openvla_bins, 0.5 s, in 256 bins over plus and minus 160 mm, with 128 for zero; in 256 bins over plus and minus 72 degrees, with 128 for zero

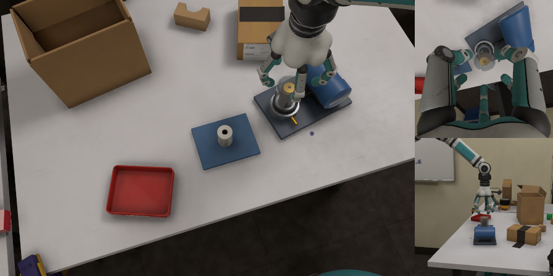R 173 -129 722, 6 39 92, 57 74 -35, 76, tips 0 -46 147, 43 -14 147, 27 37 147, -27 37 147, -43 -14 147. Camera 791, -6 -39 -92

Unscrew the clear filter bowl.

132 143 165 128 128 129 92 128 137 128 122 131 128 124 123 128 132 123 128 134 131 128
